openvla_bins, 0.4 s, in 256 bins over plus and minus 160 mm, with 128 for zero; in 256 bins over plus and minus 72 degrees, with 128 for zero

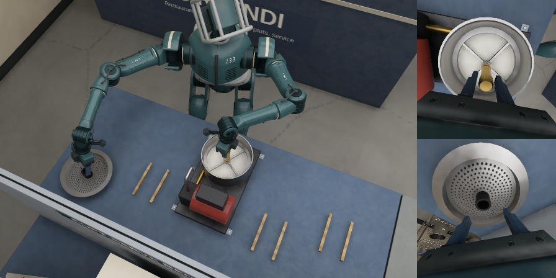R -554 122 1577, -22 66 72, 64 66 -40, 72. L 79 52 1528, 4 48 88, 47 -78 41, 37. Base. Camera 1509, -4 -48 -88

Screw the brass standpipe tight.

128 128 128 128 128 128 168 128 128 129 125 88 55 87 128 128 128
